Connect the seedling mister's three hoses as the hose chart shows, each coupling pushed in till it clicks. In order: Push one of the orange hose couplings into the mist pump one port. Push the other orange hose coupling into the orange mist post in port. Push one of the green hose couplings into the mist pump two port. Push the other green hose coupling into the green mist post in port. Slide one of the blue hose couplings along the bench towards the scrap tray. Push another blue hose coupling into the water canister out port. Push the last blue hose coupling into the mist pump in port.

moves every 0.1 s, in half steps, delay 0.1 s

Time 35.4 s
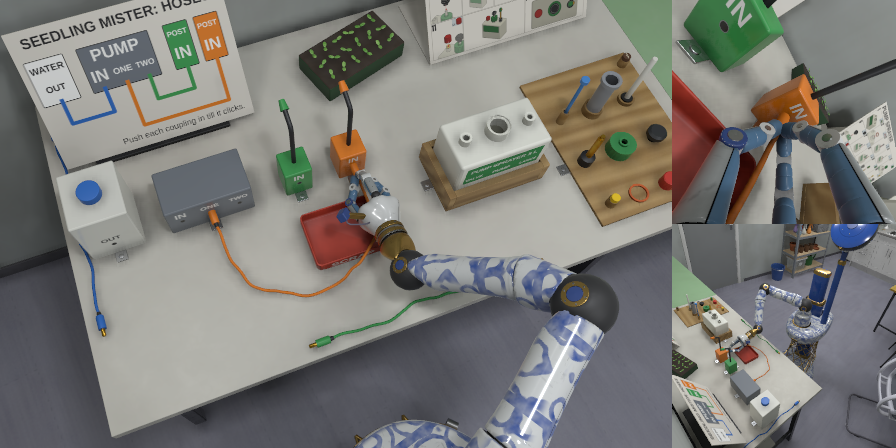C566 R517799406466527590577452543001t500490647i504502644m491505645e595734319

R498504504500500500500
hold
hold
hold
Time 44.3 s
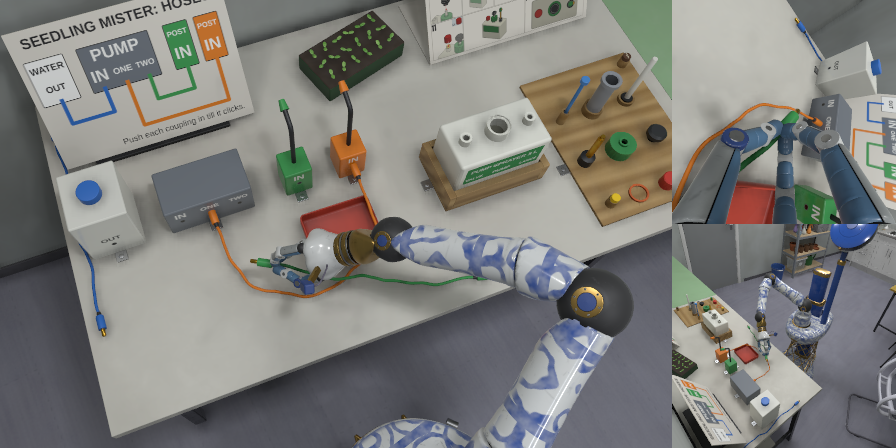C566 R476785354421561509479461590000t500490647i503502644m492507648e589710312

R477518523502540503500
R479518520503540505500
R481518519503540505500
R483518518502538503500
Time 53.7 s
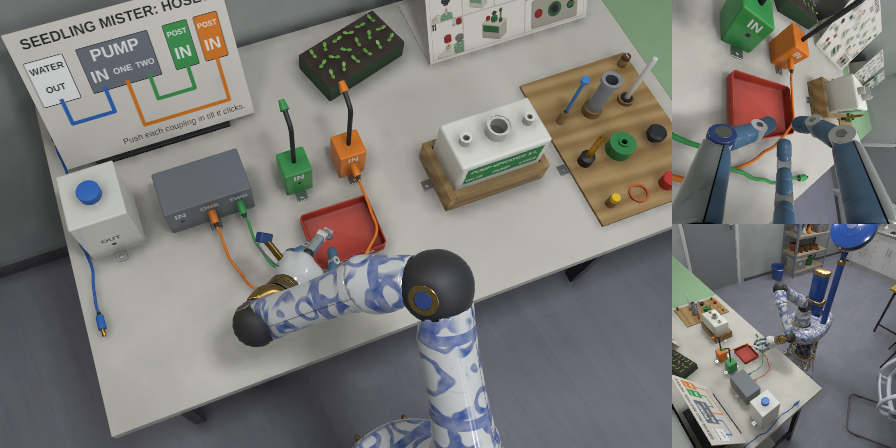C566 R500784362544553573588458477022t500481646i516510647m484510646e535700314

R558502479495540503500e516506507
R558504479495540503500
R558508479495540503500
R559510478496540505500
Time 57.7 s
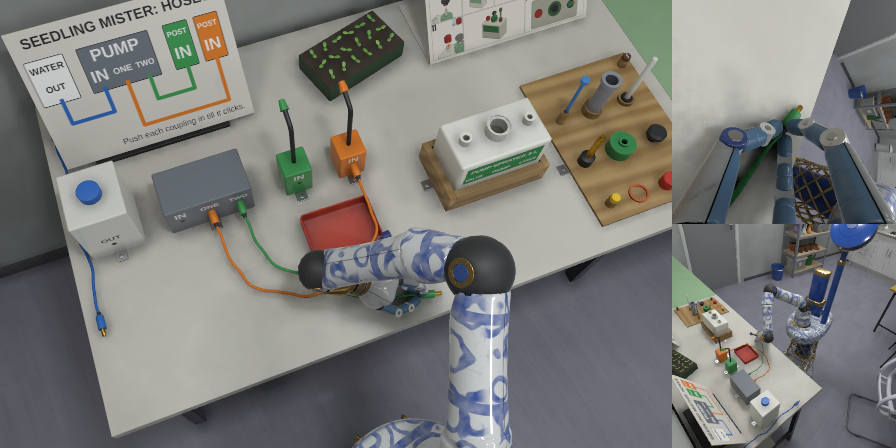C566 R544809347576565505538462415008t500490647i510507648m489507647e552712324

Rt500506496i490494494m509494495
Rt500506497
R500498500m508494496
R500490500
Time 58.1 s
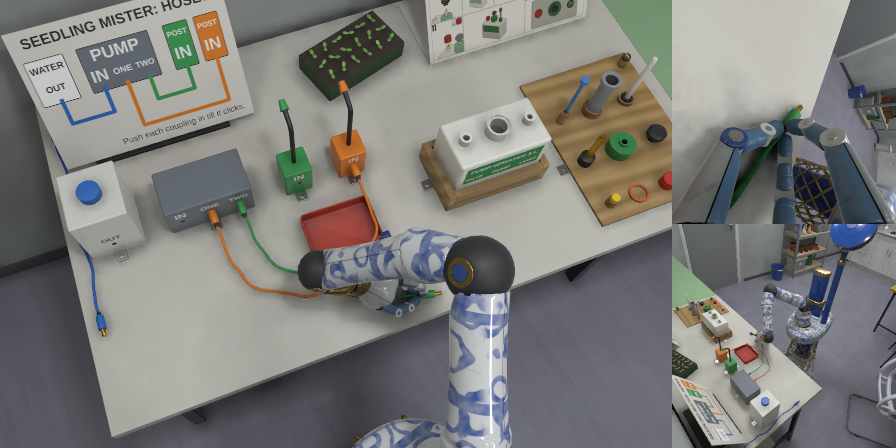C566 R544809347576565505538462415007t500491646i510507648m490507647e552712324

R500476500501496502500
R500466500500490500500
R497456502499480498500i496497498e508468479
R492452502501474497500t500505498i499499500m506495497
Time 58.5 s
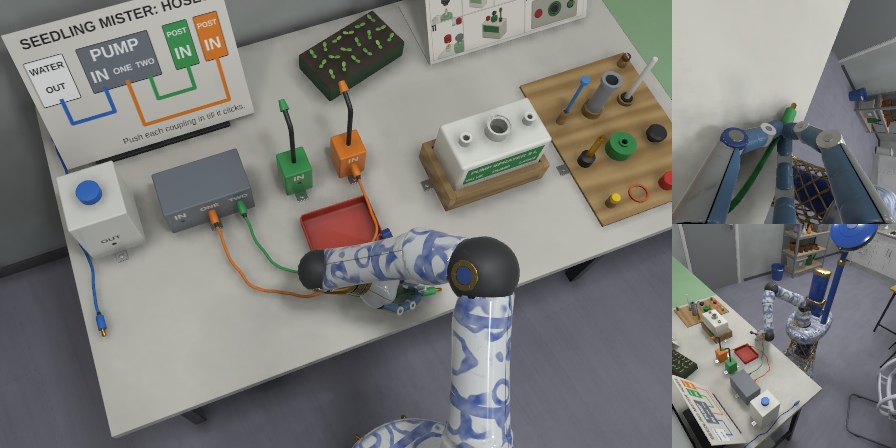C566 R544805347576565508541462417001t500491647i503502644m490507647e552708322

R487450506501468497500
R484452508500464496500i499499499
R478456511501464495500m507495496
R473458514501464495500
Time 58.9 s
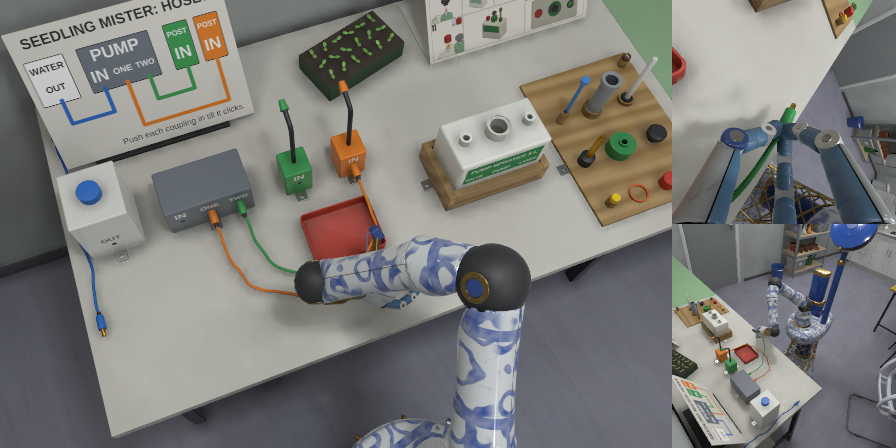C566 R541794349573563525558462428001t500491647i503502644m490507647e553700316

R469466519502464496500e498476478
R466472521502462496500e500480481
R464476522502464496500e501484486
R461482524502464496500t500504498i500500501m505496497
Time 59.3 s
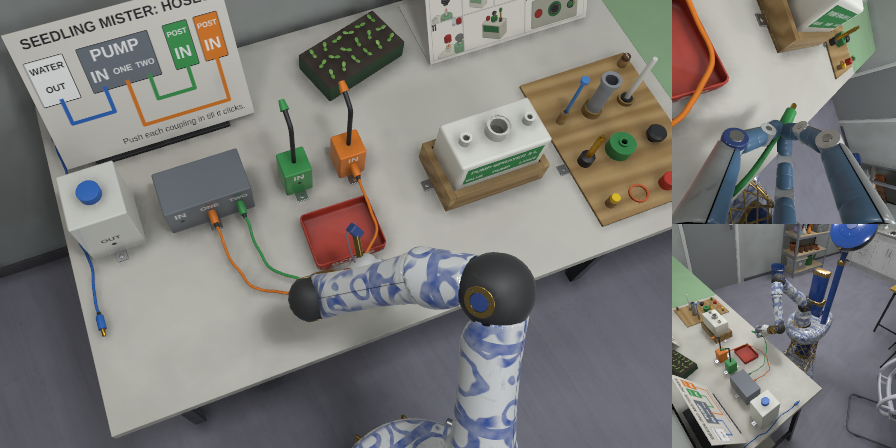C566 R534787353565561545574460446001t500491647i503502644m490507647e552694311

R460488526502462499500
R460492526503462498500
R459494525503462498500t500505498i499499500m506495497
R457498526503462498500t500506497i498499498m507495496
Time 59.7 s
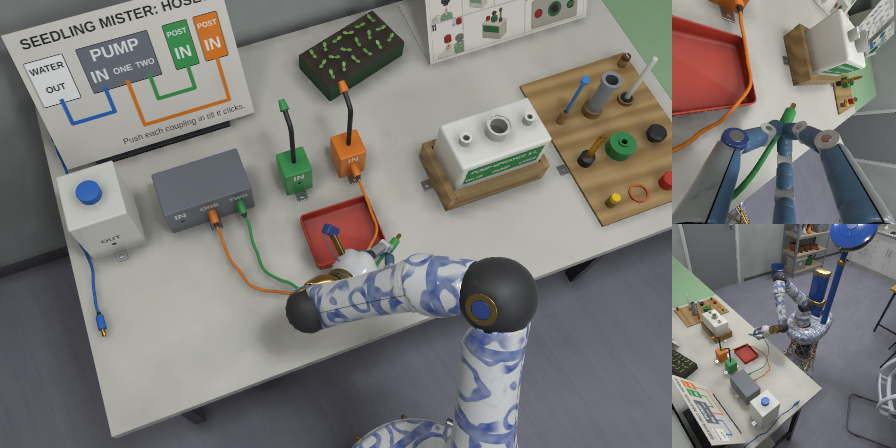C566 R525784359552558562585459467001t500491647i503502645m490507647e551692309

R458500528503462498500i497498498m508494496
R461504528503462498500t500507497e512504504
R461508528503462501500
R461510528503462501500
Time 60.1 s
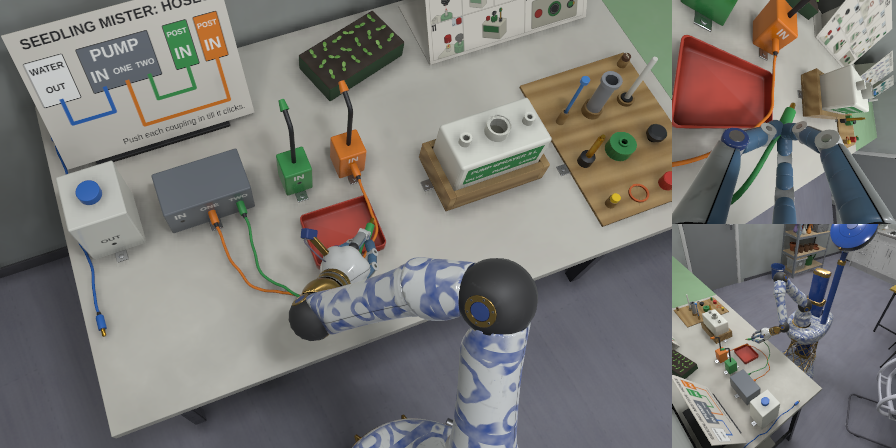C566 R516784365534556576590458491000t500491647i503502644m490507647e552692308

R460512526504462500500m508494495
R460516526504462500500
R463520527503462501500
R465520528504462502500
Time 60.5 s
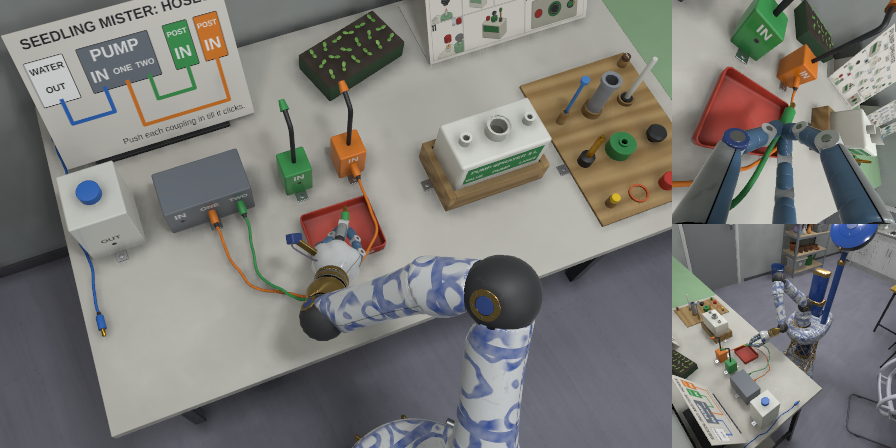C566 R506786371512554583589457514000t500491647i503502644m491507647e554693310

R467524527504462502500e531526521
R468526529504462502500
R471528534504462502500
R476528533503464501500
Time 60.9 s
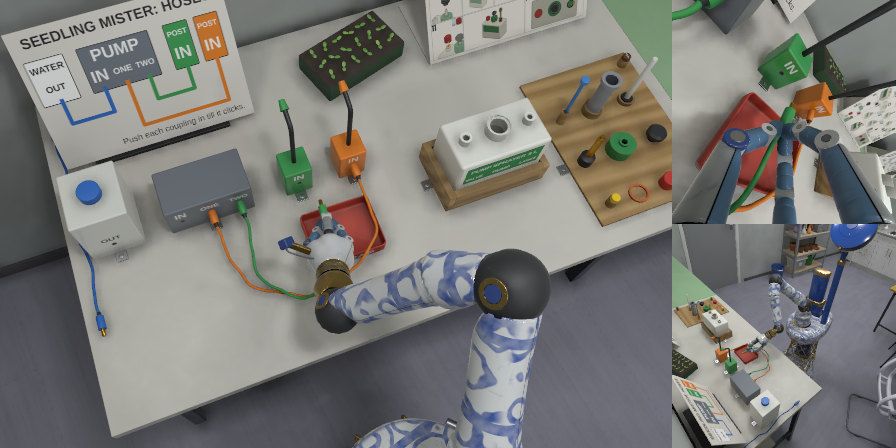C566 R498791377489551585582457537000t500491647i503502644m491507647e559698314

R480526533503472501500
R486524532503478501500
R489520525501486502500
R496512516
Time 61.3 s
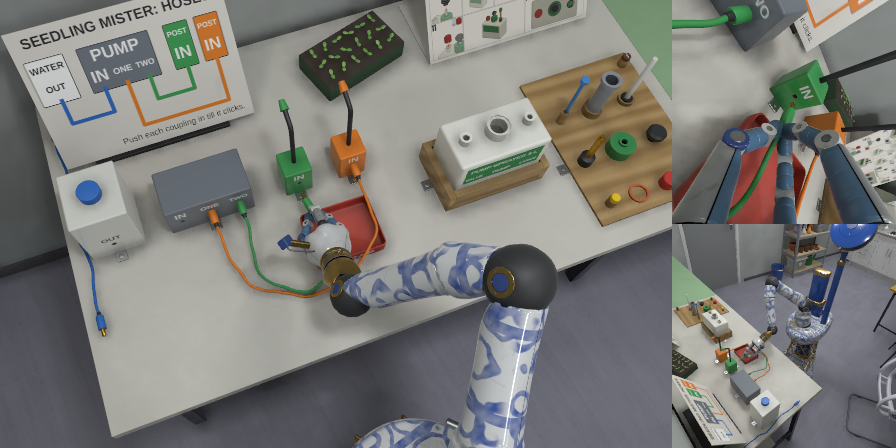C566 R493797384471550582573456553000t500491647i503502644m491507647e564705319

R498506508
Rt500506497i498499499m507495496
R500500500
hold
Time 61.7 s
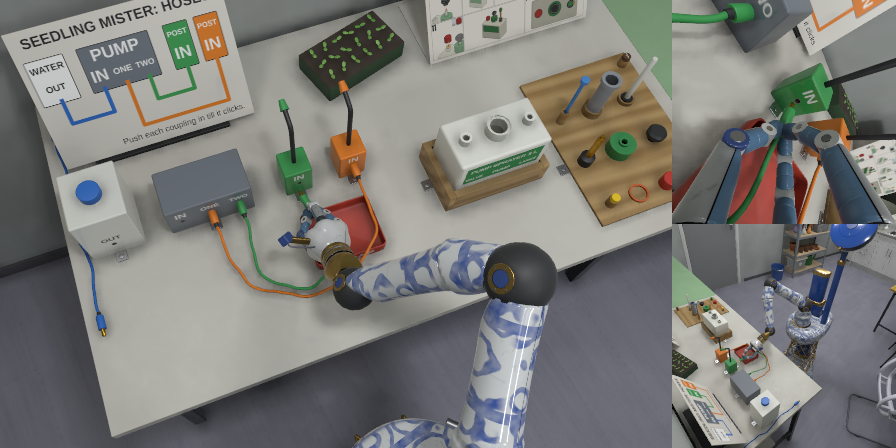C566 R492798386469550581572456554000t500491647i503502644m491507647e564707320

Ri498498499
R497502502501504502500
R496504505501510502500
R493506509504518502500
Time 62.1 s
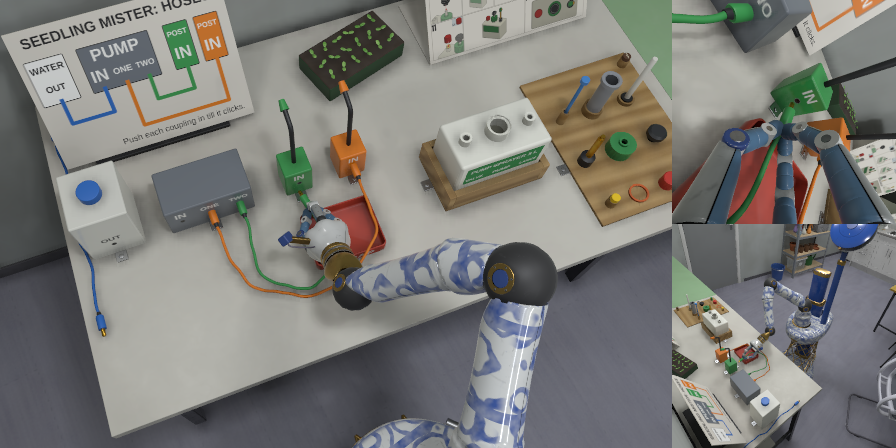C566 R492798386469549582573457553000t500491647i503502644m491507647e564708320

R492506510505522501500
R492504510503518501500m508494496
R495502508503510501500i497498498m508494495e485514509
R498500504i498498499m507495496e494510506
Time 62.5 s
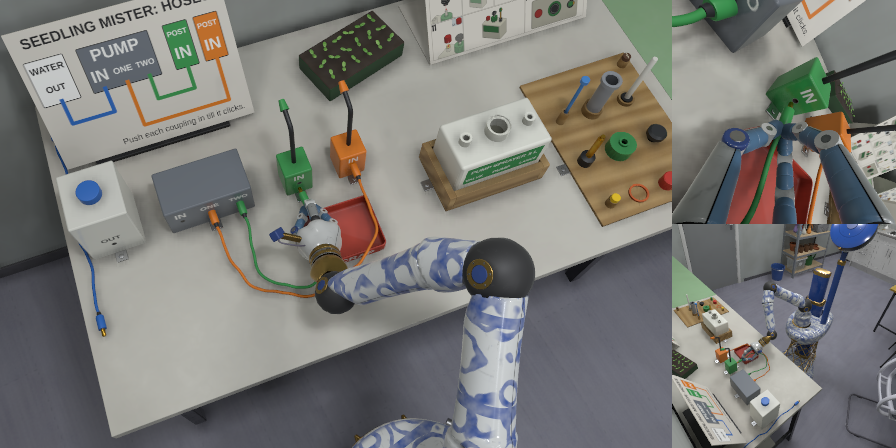C566 R490800389480547586579456543000t500491647i503502645m491507647e558711323

R498502501500502500500e499506503
R500500500
hold
hold
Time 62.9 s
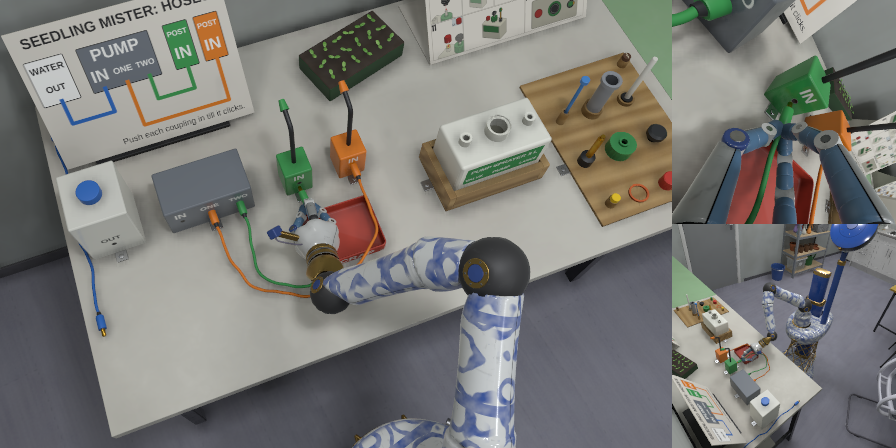C566 R490800389482547587580456541000t500491647i503502645m491507647e557712324

hold
R500500500503502501500
R498500501507504503500
R498502501507506503500
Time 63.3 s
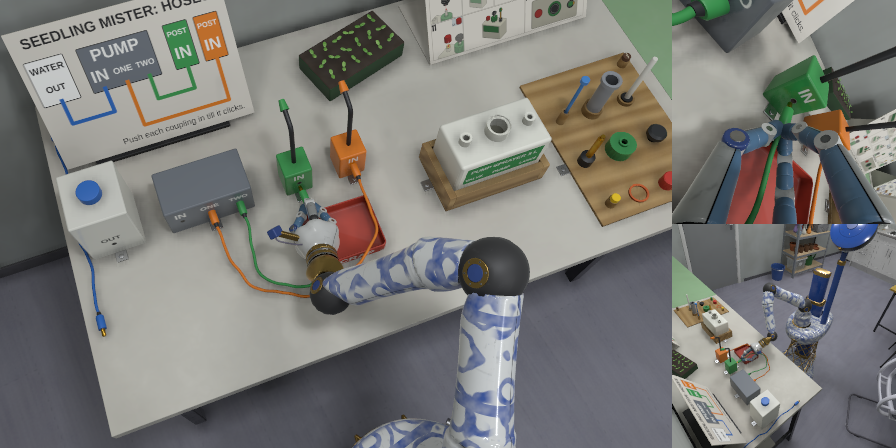C566 R490800389482545587581456539000t500491647i503502645m491507647e557712324

R501502502507506503500
R500500500505504501500
hold
hold
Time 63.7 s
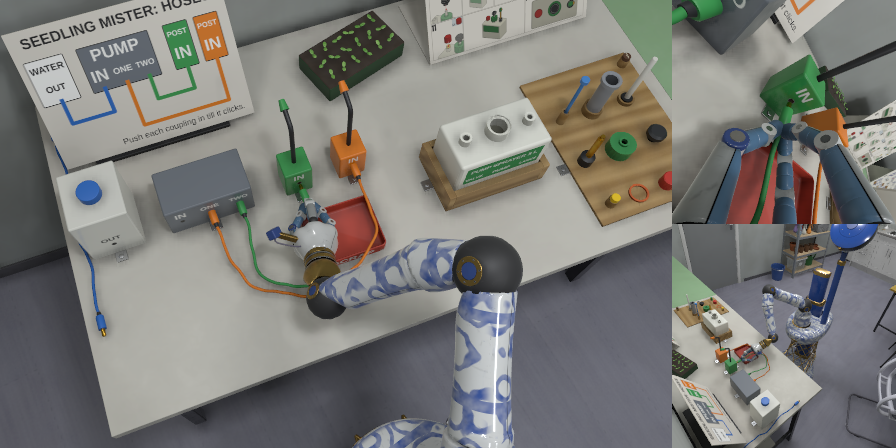C566 R490800389484541590583456535000t500491647i503502645m491507647e555715325

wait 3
R501498502
R500498504
R499498505
R497498507
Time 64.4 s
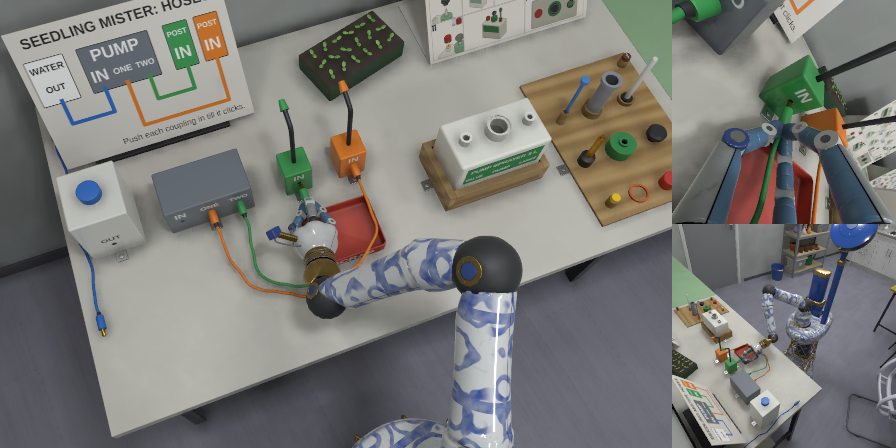C566 R490800390484541590583456535000t500491647i503502645m491507647e555715325

R498498508
R498500508
R499500505
R498498504
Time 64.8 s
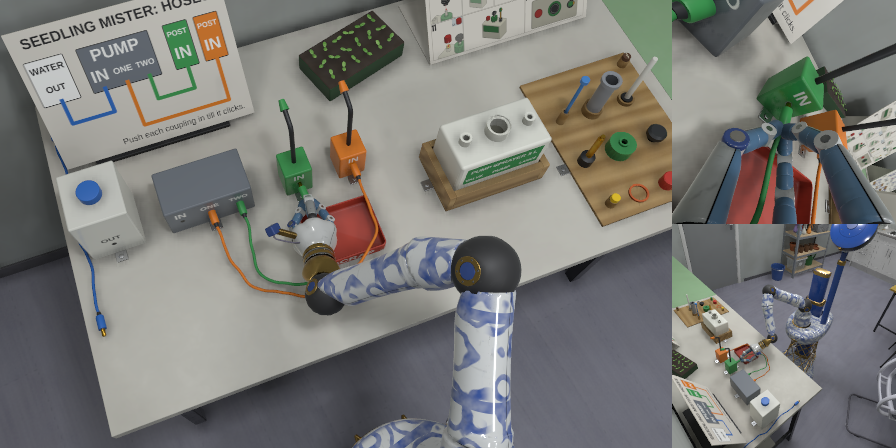C566 R490800391485541590583456535000t500491647i502502645m491507647e555715326

Rt500507497i498498498m508494496
Ri497498498
R499500503
hold
Rm509494495
